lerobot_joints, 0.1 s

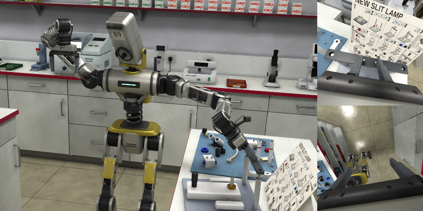R joints -5 132 43 103 -39 106 -140, 301 -269 483, 0 0 -100, 0 -100 0, 110. L joints 77 63 -74 67 -141 99 98, 465 628 215, -11 70 -71, 99 16 0, 41. Torso joints 417. Base. Camera 2003 468 846, -95 -15 -28, -17 98 4
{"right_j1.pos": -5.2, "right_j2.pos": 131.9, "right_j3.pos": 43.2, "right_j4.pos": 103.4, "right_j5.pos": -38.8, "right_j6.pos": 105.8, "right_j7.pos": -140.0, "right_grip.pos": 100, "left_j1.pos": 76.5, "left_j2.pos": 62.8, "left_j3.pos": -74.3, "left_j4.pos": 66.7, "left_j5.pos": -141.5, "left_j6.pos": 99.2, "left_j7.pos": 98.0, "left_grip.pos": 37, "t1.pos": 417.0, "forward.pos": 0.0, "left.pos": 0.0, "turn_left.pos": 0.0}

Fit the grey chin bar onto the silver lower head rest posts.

{"right_j1.pos": -5.2, "right_j2.pos": 131.9, "right_j3.pos": 43.2, "right_j4.pos": 103.5, "right_j5.pos": -38.8, "right_j6.pos": 105.9, "right_j7.pos": -140.0, "right_grip.pos": 100, "left_j1.pos": 75.0, "left_j2.pos": 62.5, "left_j3.pos": -74.5, "left_j4.pos": 66.4, "left_j5.pos": -141.4, "left_j6.pos": 98.0, "left_j7.pos": 99.2, "left_grip.pos": 28, "t1.pos": 417.1, "forward.pos": 0.1, "left.pos": 0.0, "turn_left.pos": 0.0}
